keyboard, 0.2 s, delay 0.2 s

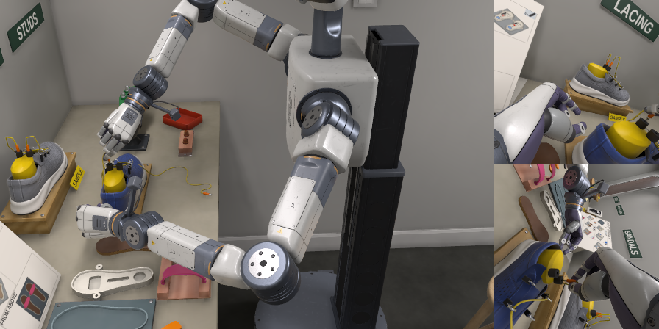R -375 699 1131, -65 76 -9, 3 -9 -100, 0, tips 15 40 125, 16 55 126, 7 44 68, -10 41 61, -22 41 55. L -393 774 1004, -31 41 86, 95 17 26, 6, tips 15 -32 124, 15 -62 125, 6 -43 74, -10 -40 66, -21 -39 59. Base. Camera 870, -1 54 84, 100 1 0

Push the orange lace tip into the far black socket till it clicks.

R> f4 L> x1
